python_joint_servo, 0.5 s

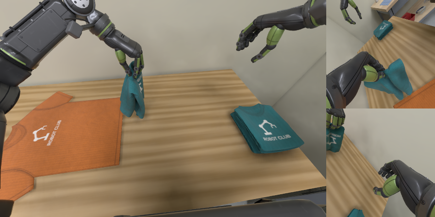R joints 94 74 -58 109 92 -75 13, 469 -309 311, 19 7 -98, 89 41 21, 44, tips 15 17 125, 21 76 125, 4 77 126, -13 77 122, -27 79 109. L joints 93 29 -69 78 112 -87 -42, 497 66 233, 0 2 -100, 9 100 2, 0, tips 14 -39 126, 21 -53 126, 4 -52 127, -13 -47 122, -28 -49 109. Torso joints 343. Base. Head -5 50. Camera 99 -8 507, 64 -6 -77, -9 -100 0
right.servo_j([1.641, 1.287, -1.017, 1.903, 1.604, -1.317, 0.224])
right.gripper.move(0.044)
right.move_thumb(0.015, 0.017, 0.125)
right.move_index(0.021, 0.076, 0.125)
right.move_middle(0.004, 0.077, 0.126)
right.move_ring(-0.013, 0.077, 0.122)
right.move_little(-0.027, 0.079, 0.109)
left.servo_j([1.615, 0.504, -1.198, 1.359, 1.961, -1.510, -0.731])
left.gripper.move(0.000)
left.move_thumb(0.014, -0.039, 0.126)
left.move_index(0.021, -0.053, 0.126)
left.move_middle(0.004, -0.052, 0.127)
left.move_ring(-0.013, -0.047, 0.122)
left.move_little(-0.028, -0.049, 0.109)
torso.move(0.343)
base.move(0.000, 0.000, 0.000)
head.move(-0.088, 0.872)

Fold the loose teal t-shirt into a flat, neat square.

right.servo_j([1.639, 1.289, -1.017, 1.905, 1.603, -1.313, 0.224])
right.move_middle(0.004, 0.076, 0.126)
right.move_little(-0.027, 0.080, 0.109)
left.servo_j([1.633, 0.515, -1.150, 1.300, 1.983, -1.495, -0.707])
left.move_thumb(0.018, -0.070, 0.112)
left.move_index(0.019, -0.035, 0.119)
left.move_middle(0.005, -0.042, 0.122)
left.move_little(-0.028, -0.050, 0.109)
torso.move(0.344)
head.move(-0.090, 0.872)
